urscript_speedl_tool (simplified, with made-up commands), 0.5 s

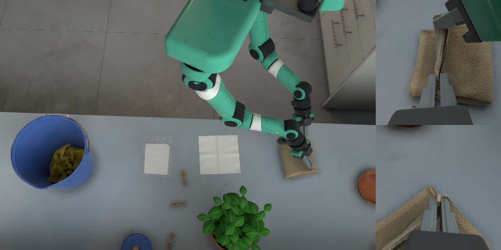R 532 1422 364, 52 76 -38, -59 0 -81, 4. L 516 1421 470, 19 76 -62, -96 0 -29, 4. Base. Camera 1491, 1 93 36, 100 -1 0

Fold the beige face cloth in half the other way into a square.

right: speedl(in_tool([0.002, -0.025, 0.047, -0.01, -0.08, 0.01]), a=5)
right: rq_move(255)
left: speedl(in_tool([-0.017, -0.037, 0.037, 0.03, -0.08, -0.02]), a=5)
left: rq_move(255)
set_base([0.000, 0.000, 0.000])
